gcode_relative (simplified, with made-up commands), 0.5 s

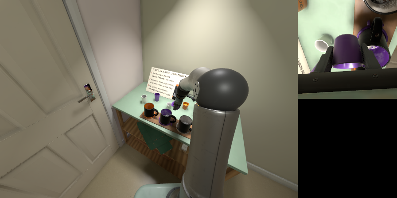R 569 -74 156, 25 3 -97, -88 42 -21, 51. Camera 18 147 668, 78 -2 -63, -3 -100 0

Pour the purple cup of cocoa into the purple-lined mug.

G91 G1 X-18.9 Y19.7 Z-13.8 A-9.6 B1.0 C5.1 S41.2
